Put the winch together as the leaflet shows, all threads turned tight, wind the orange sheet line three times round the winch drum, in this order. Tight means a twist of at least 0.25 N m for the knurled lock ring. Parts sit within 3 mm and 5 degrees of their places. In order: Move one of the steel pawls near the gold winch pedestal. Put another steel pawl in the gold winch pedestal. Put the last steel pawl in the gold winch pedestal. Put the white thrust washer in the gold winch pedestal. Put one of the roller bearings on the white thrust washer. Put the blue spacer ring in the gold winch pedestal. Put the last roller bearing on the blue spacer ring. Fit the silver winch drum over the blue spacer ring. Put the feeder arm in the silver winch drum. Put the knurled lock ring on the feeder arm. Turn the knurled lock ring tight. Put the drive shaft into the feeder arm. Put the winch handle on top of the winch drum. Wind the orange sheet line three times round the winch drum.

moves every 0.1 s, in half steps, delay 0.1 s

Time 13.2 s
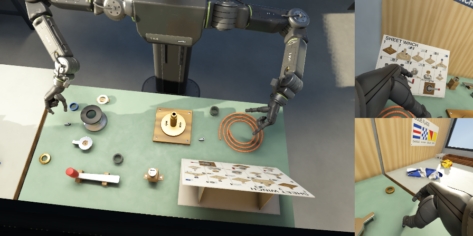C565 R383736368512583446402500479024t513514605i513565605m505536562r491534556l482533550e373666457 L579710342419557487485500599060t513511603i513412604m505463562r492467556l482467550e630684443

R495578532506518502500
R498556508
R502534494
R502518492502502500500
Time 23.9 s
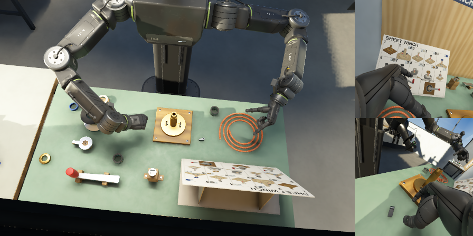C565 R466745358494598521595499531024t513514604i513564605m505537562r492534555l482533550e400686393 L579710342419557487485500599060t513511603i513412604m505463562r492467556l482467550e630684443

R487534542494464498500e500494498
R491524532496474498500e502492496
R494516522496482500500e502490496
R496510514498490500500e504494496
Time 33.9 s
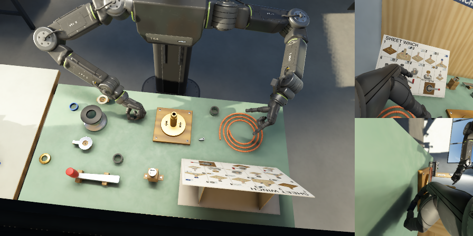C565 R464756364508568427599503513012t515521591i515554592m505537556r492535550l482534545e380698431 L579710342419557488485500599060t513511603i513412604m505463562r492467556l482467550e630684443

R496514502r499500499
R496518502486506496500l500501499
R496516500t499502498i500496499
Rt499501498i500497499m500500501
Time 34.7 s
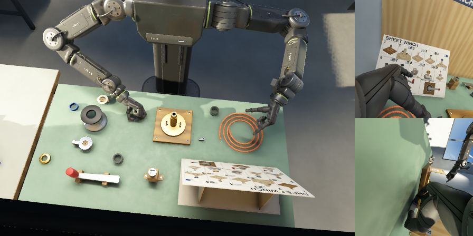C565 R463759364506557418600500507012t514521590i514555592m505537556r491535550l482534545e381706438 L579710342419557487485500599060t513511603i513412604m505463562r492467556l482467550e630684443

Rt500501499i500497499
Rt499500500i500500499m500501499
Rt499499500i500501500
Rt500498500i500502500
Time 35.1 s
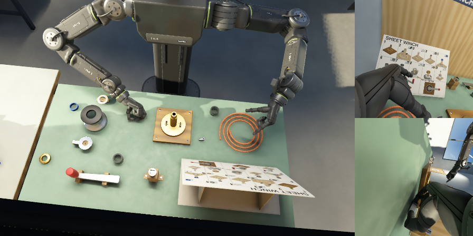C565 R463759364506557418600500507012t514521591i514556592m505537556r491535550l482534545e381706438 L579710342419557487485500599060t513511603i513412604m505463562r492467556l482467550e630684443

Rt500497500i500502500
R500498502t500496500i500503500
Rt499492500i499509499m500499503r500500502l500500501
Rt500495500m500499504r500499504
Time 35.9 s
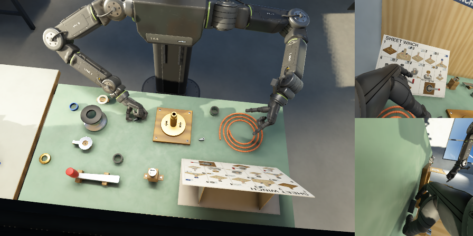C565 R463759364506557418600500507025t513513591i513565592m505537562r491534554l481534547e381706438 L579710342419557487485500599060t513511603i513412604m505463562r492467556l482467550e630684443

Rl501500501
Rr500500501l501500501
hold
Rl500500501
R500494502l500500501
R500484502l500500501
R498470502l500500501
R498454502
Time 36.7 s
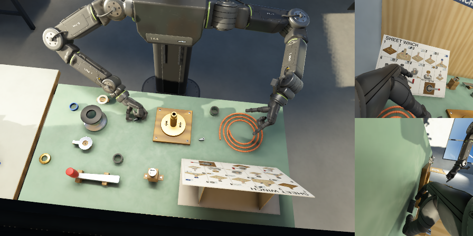C565 R463757364506557418600500507025t513513591i513565592m505537562r491534556l482534549e381705438 L579710342419557487485500599060t513511603i513412604m505463562r492467556l482467550e630684443

R498450502
R500452502
R500464502
R500476502
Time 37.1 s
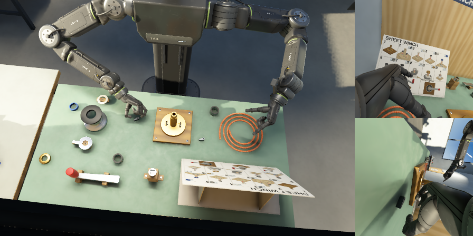C565 R463750364506557418600500507025t513513591i513565592m505537562r491534556l482534549e379700437 L579710342419557487485500599060t513511603i513412604m505463562r492467556l482467550e630684443

R500486500500500500500
hold
R498496500
hold
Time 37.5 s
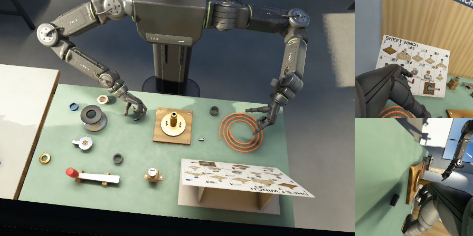C565 R463748364506557418600500507025t513513591i513565592m505537562r491534556l482534549e379699437 L579710342419557487485500599060t513511603i513412604m505463562r492467556l482467550e630684443

hold
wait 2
L498494502500498502500
L498486500502496510500
L496472496506490520500
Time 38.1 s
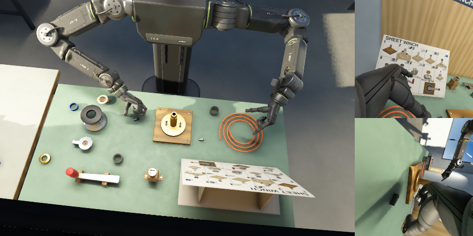C565 R463747364506557418600500507025t513513591i513565592m505537562r491534556l482534549e379699437 L579710342419557487484500599060t513511603i513412604m505463562r492467556l482467550e630684443

L494456490513484532500e502484494
L490440486517478546500e504476496
L488424482521474560500e504470492
L486408480527470573500e504468490
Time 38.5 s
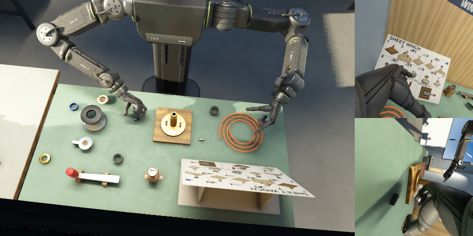C565 R463747364506557418600500507025t513513591i513565592m505537562r491534556l482534549e379699437 L578702340411542483476489596060t513511603i513412604m505463562r492467556l482467550e630681443

L484396476534468587500e504466488
L481386472542466601500e504462484
Re498498500 L481380468548468613500e502460480
Re500500500 L483378466554470625500e502460476
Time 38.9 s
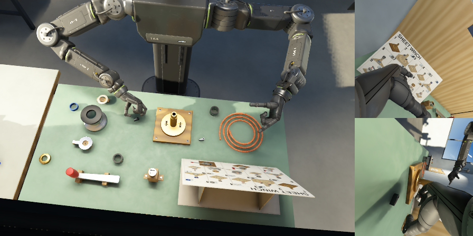C565 R463747364506557418600500507025t513513591i513565592m505537562r491534556l482534549e379699437 L575684335405499469473457586060t513511603i513412604m505463562r492467556l482467550e631675441

Re500502500 L481382464563474637500e499464472
Re500502500 L483392464571478649500e499468466
L481406464579482659500e495474464
L483424464585486666500e495480462
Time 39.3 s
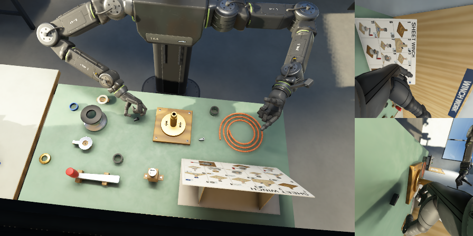C565 R463748364506557418600500507025t513513591i513565592m505537562r491534556l482534549e379699437 L574663328433449446511421560060t513511603i513412604m505463562r492467556l482467550e631669436

L479444468591492674500
L477466472597496680500
L474488478603500684500
L470508485608500686500
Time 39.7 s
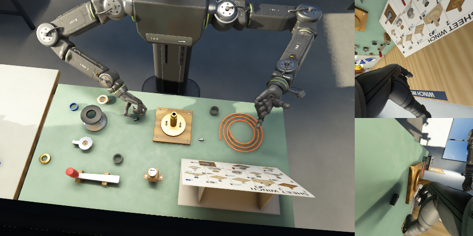C565 R463747364506557418600500507025t513513591i513565592m505537562r491534556l482534549e379699437 L572655321493450414582448524060t513511603i513412604m505463562r492467556l482467550e630668429

L470528491610498686500
L470546499611494682500e495516470
L476562504611490676500e498512480
L480572512609484666500e498508490
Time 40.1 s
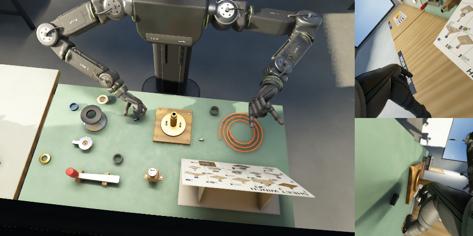C565 R463747364506557418600500507025t513513591i513565592m505537562r491534556l482534549e379699437 L569662319514520403591536521060t513511603i513412604m505463562r492467556l482467550e629670424

L488576520605478654500e500502500
L493576530603472640500e502494510
L497572536596470628500e502488520
Re502498500 L501566540592468616500e494592504
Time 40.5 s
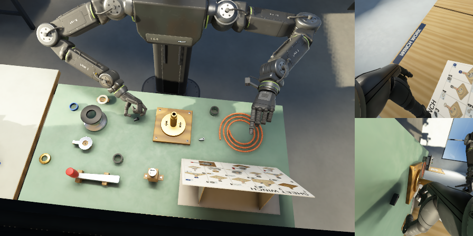C565 R463747364506557418600500507025t513513591i513565592m505537562r491534556l482534549e379699437 L566676323481572433535569564060t513511603i513412604m505463562r492467556l482467550e629670425

Re500500500 L505558540584468602500e494608506
R500500502 L503550542582468596500e502554516
L495556548588466604500e502552516
Re500500500 L485560550592466608500e490624498
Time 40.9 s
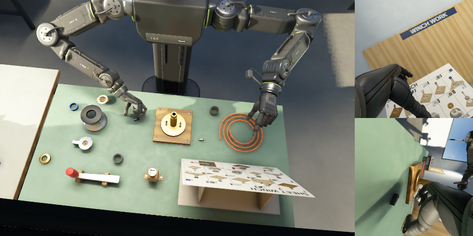C565 R463747364506557418600500507025t513513591i513565592m505537562r491534556l482534549e379699437 L569682327461578451500553585060t513511603i513412604m505463562r492467556l482467550e630671429

L481554548584468598500e498564508
L479540540567476579500e500528506
L481526528547486551500e488574490
Le490562490
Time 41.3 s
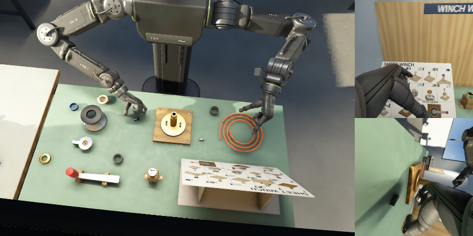C565 R463748364506557418600500507025t513513591i513565592m505537562r491534556l482534549e379699437 L566690335431567473469507595060t513511603i513412604m505463562r492467556l482467550e630679431

L496500508508498508500
hold
L496498502
hold
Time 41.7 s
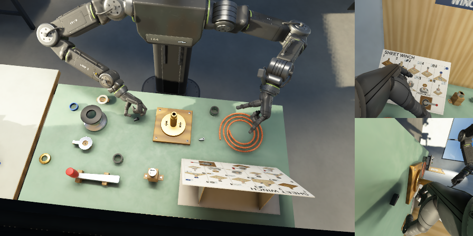C565 R463748364506557418600500507025t513513591i513565592m505537562r491534556l482534549e378699437 L566691336428564475467500594060t513511603i513412604m505463562r492467556l482467550e629687430

hold
L490508492500502498500t500497501i500503501
L478522480500502496500t500491501i500509501
L461544465502502492500t500489501i500512501
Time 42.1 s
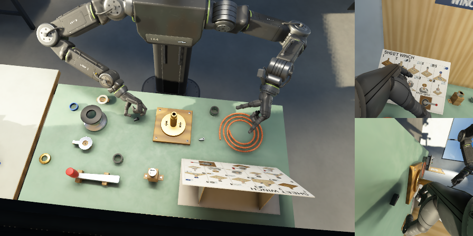C565 R463747364506557418600500507025t513513591i513565592m505537562r491534556l482534549e378699437 L565691335428565476468500595058t513509604i513414605m505463562r492467556l482467550e629682429

L447564453502504488500t500488500i500510500
L437584451504506484500t500489500e476392406
L431600459506508482500t500488500i500506499e466428397
L436612475506508482500t500486500i500510500e464478403
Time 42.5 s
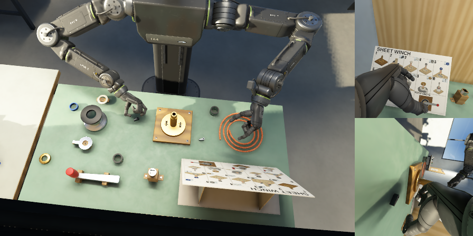C565 R463748364506557418600500507025t513513591i513565592m505537562r491534556l482534549e378699437 L558702328432570478470500595037t513494605i513426606m505463562r492467556l482467550e627665416

L444618495506508482500t500489500i500511500e468512419
L460622521504508482500t500491500i500511500e481538448
L477620542504508480500t500497499i500504499r500499499l500500499e494552474
L497612564504508480500t500501500i500502500r500499500
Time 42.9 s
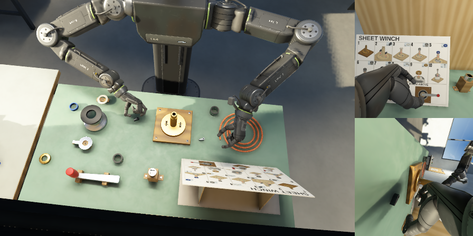C565 R463748364506557418600500507025t513513591i513565592m505537562r491534556l482534549e378699437 L549722327439578484475500597018t513482605i513439606m505463562r492467556l482467550e623668406

L509602578504508482500t500501500i500501500
L512594580504506486500t500497499i500506499r500500499
L503588572502504490500t500499500i500502500r500501500
L493572548502502492500t500498500i500502500r500501500
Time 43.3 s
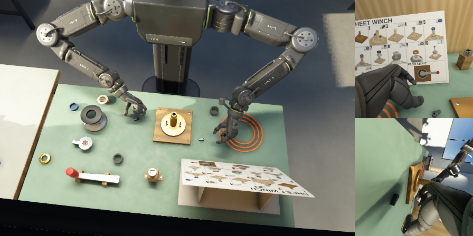C565 R463747364506557418600500507025t513513591i513565592m505537562r491534556l482534549e378699437 L550739339446584488478500598015t513481604i513443605m505463562r492466555l482467550e625675409

L484552524t500494499i500505499m500500499r500500499
L484532508t500500501i500501500m500500501r500499500l500500501
L488518502t500500501i500498500m500500501
Lt500502501m500500501r500500501
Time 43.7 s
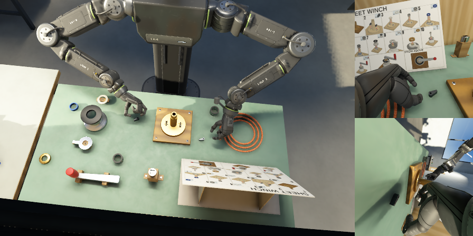C565 R463748364506557418600500507025t513513591i513565592m505537562r491534556l482534549e378699437 L548748343449585489479501598012t513478604i513445605m505464562r492466555l482467550e623677406

hold
hold
hold
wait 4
L492506500
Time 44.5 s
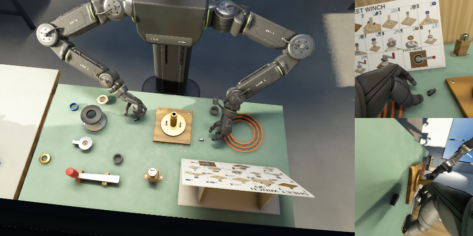C565 R463748364506557418600500507025t513513591i513565592m505537562r491534556l482534549e378699437 L548749343449585489479500598014t513479605i513442605m505463563r492466556l482467550e623678406

L482514500
L470524497500500502500
L464530495
L462532495
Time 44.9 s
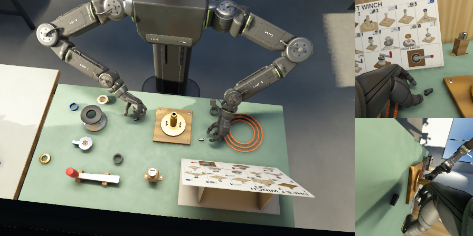C565 R463748364506557418600500507025t513513591i513565592m505537562r491534556l482534549e378699437 L544752342448585489479500598014t513479605i513442605m505463563r492466556l482467550e620680401

L466530495e471518459
L472524497e475512464
L480518498
L488510500
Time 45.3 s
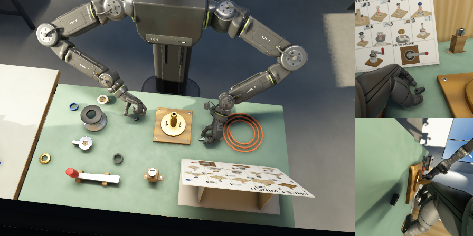C565 R463748364506557418600500507025t513513591i513565592m505537562r491534556l482534549e378699437 L539757341448585489479500598014t513479605i513442605m505463563r492466556l482467550e616682396

hold
hold
hold
Lt500494500i500504500
hold
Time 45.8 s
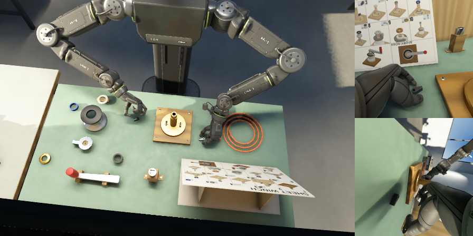C565 R463748364506557418600500507025t513513591i513565592m505537562r491534556l482534549e378699437 L538757341448585489479500598014t513479605i513442605m505463563r492466556l482467550e616682395

Lt499494500
Lt499494499i499504500
Lt499495499i500504500
Lt499495500i500504500
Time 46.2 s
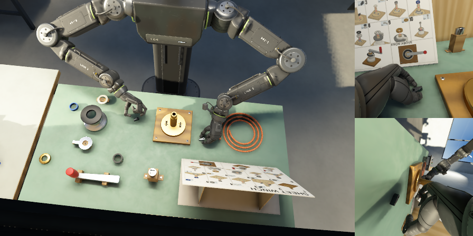C565 R463748364506557418600500507025t513513591i513565592m505537562r491534556l482534549e378699437 L538757341448585489479500598005t513472605i513446605m505463563r492466556l482467550e616682395

Li501505500
Lt500497500
Lt499495500
Lt500496499i500503499m500500499r500500499l500500499
